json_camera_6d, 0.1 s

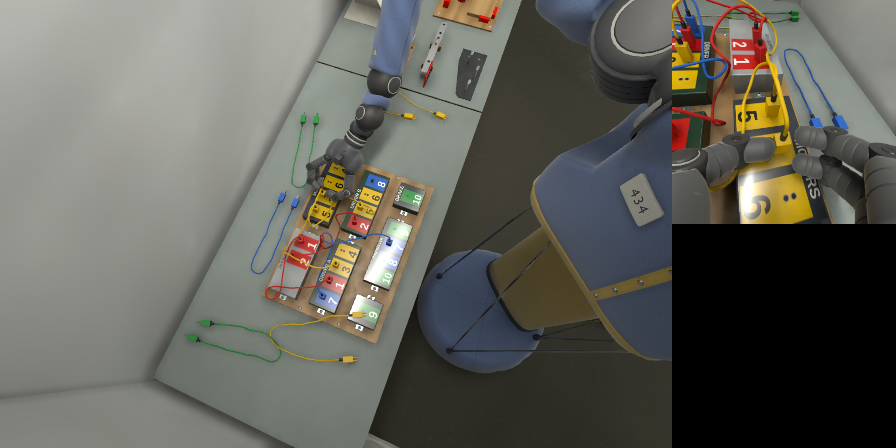R -40 -94 1182, -49 73 48, -78 -61 13, 17, tips 0 -20 159, 15 19 161, -15 19 160. Base. Camera 2005, -5 -32 -95
{"arm": {"position": [-0.040, -0.094, 1.182], "rotation": [-0.393, 0.313, -0.865, -0.779, -0.613, 0.132], "gripper": 0.017, "thumb": [0.000, -0.020, 0.159], "index": [0.015, 0.019, 0.161], "middle": [-0.015, 0.019, 0.160]}, "base": [0.000, 0.000, 0.000]}

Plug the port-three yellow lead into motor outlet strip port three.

{"arm": {"position": [-0.040, -0.094, 1.182], "rotation": [-0.393, 0.313, -0.865, -0.779, -0.613, 0.132], "gripper": 0.011, "thumb": [0.000, -0.021, 0.159], "index": [0.015, 0.013, 0.161], "middle": [-0.015, 0.014, 0.160]}, "base": [0.000, 0.000, 0.000]}
